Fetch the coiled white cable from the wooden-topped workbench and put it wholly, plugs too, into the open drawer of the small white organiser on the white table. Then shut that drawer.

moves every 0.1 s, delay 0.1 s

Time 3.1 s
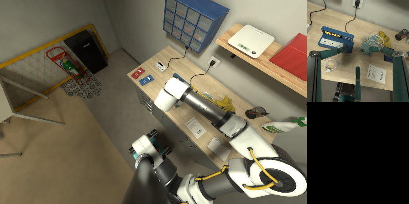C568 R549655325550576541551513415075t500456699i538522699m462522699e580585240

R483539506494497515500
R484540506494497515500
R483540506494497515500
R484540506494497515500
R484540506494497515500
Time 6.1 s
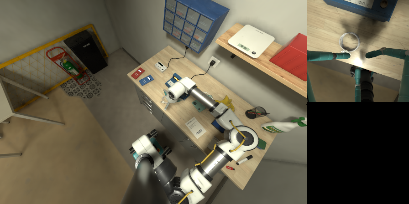C568 R532703333500599512550510414046t500471674i525515674m475515674e592624262

R502521511490500500500t500509492i489494491m511494491
R501519508493500500500t500499498i501500498m499500498
R500518505t500498500i503502500m497502500
R499517502i505503501m495503501
R499517501
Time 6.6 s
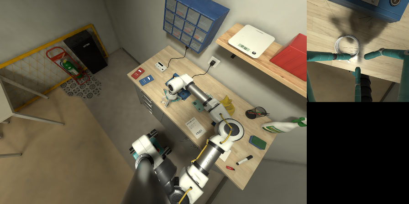C568 R533712337500600499550500414043t500472667i524514667m476514667e588630268

R499516500
R499514500
R499509500
hold
hold
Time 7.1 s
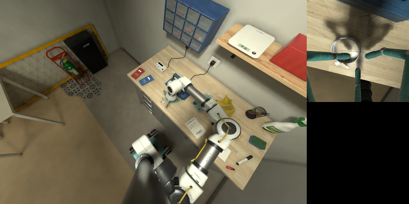C568 R533718337500600500550500414043t500472667i524514667m476514667e589633269

hold
R498503500
R498507500
R498511500
R498512500
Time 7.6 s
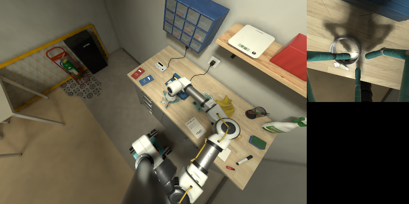C568 R533721337500600500550500414043t500472667i524514667m476514667e589634269

R499512500
R499511500
hold
hold
R499503499
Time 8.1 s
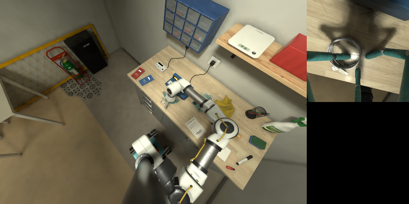C568 R533724337500600500550500414042t500473666i524514667m476514667e589636270

Rt500499502
Rm499500501
Rt500498502i501500501
Rt500499501i500499500m500499500
R499502499t500502500i496498499m504498499
Rt500505498i493496497m507496497
R499501499t500507498i492496497m508496497
R499498499t500506499i494496498m506496498
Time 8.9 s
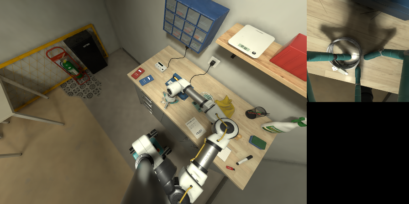C568 R533724337500600500550500414029t500478664i517510665m483510664e589636270

R499492500t500505499i496497499m504497499
R498486500t500505500i496498500m504498500
R499483499t500504500i496498500m504498500
R500481498501503499500t500497504i502501504m498501504
R503478496503507498500t500501503i499499503m501499503
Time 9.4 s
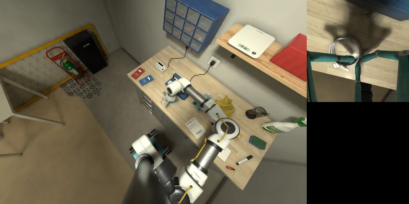C568 R533719336500600500550500413017t500483665i512507665m488507665e589633269

R504474494504512496500i498499502m502499502
R504479494503510497500t500505501i496498501m504498501
R501488497502506498500t500505500i496498500m504498500
R500496499t500505500i496498500m504498500
Rt500505500i496498500m504498500
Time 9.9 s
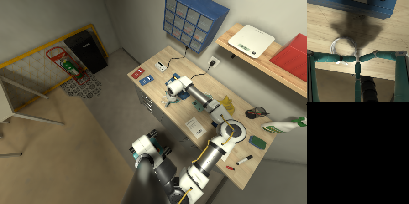C568 R535713335504600504540502408007t500489667i508505667m492505667e590627266

R499499500t500505500i496498500m504498500
Rt500499500i502501500m498501500
R498501501500499500500t500492500i508504500m492504500
R498504502499497501500t500486500i512507500m488507500
R497506503498495501500t500484500i514508500m486508500
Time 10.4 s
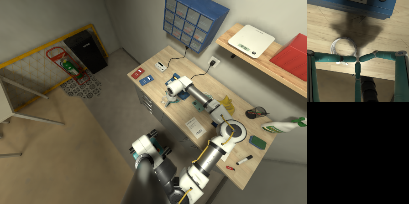C568 R534713335504600504541502409019t500484668i513508667m487508667e590628266

R497507503498494502500t500488500i511506500m489506500
R497507503498494502500
R497507503498494502500
R498509503498495501500
R498511502498496501500
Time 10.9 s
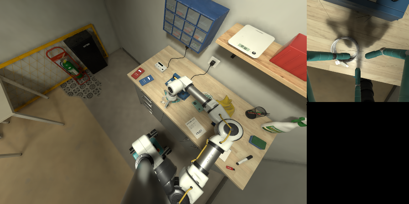C568 R534716337501600501548500412043t500472668i524514668m476514668e589632268

R498513501499497500500
R498515500
R498515500
R499515500
R499511500
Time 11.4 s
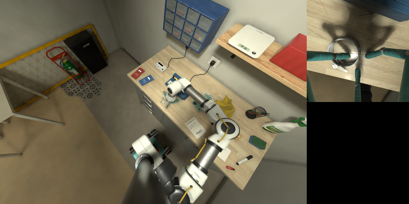C568 R533723337500600500551500414043t500472668i524514668m476514668e589635269

hold
R499503500
hold
hold
Rt500503501i497498500m503498500
Rt500504501i496498500m504498500
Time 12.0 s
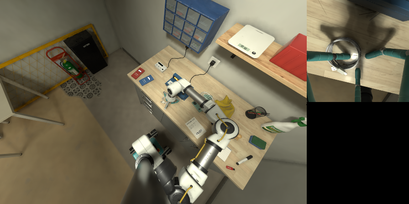C568 R533724337500600500551500414041t500473667i524513667m476513667e589636269

Ri496498500m504498500
Rt500504501i496498500m504498500
Rt500504501i496498500m504498500
Rt500504501i496498500m504498500
Rt500504501i496498500m504498500
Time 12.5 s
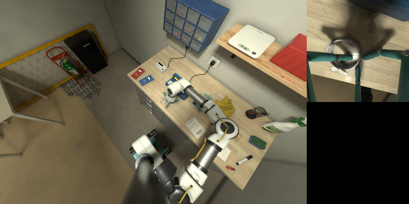C568 R533724337500600500551500414027t500480666i517510667m483510667e589636269

Rt500504501i496498500m504498500
Rt500503501i496498500m504498500
Rt500503501i496498500m504498500
Rt500503502i496498501m504498501
Rt500503502i496498501m504498501
